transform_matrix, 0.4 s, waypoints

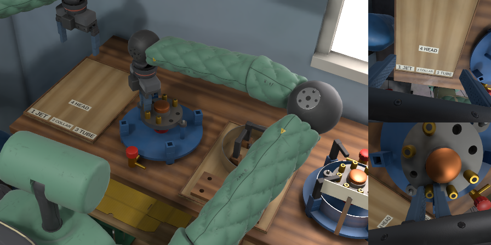R 577 85 116, 1 0 -100, -57 -82 0, 14. L 606 329 222, 0 0 -100, -5 -100 0, 110. Camera -453 -546 1188, 65 32 -69, 47 -88 4
right matrix: 0.819 -0.574 0.007 0.577 -0.574 -0.819 -0.004 0.085 0.008 0.000 -1.000 0.116; gripper: 0.014
left matrix: 0.999 -0.051 0.003 0.606 -0.051 -0.999 -0.004 0.329 0.003 0.004 -1.000 0.222; gripper: 0.110

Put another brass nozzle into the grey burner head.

right matrix: 0.819 -0.574 0.002 0.577 -0.574 -0.819 0.005 0.085 -0.001 -0.005 -1.000 0.116; gripper: 0.029
left matrix: 0.999 -0.051 0.003 0.606 -0.051 -0.999 -0.004 0.329 0.003 0.003 -1.000 0.222
